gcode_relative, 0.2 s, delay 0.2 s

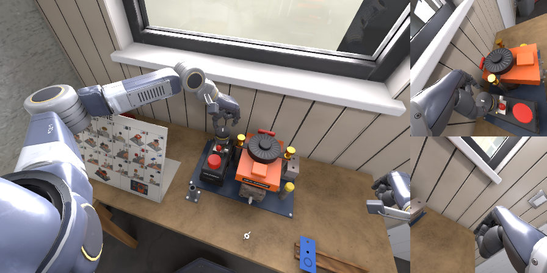R 484 -364 189, 41 -6 -91, 91 -10 41, 0, tips 21 44 80, 17 48 125, 6 44 74, -10 40 66, -22 38 60. L 555 102 220, -1 0 -100, -62 78 1, 30, tips 15 -16 125, 15 -78 126, 6 -43 74, -9 -40 66, -21 -39 59. Base. Camera 107 24 689, 61 21 -76, 32 -95 0

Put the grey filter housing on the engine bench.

T2 G91 G1 X0.6 Y0.7 Z-1.0 A0.0 B0.0 C0.0 S30.0
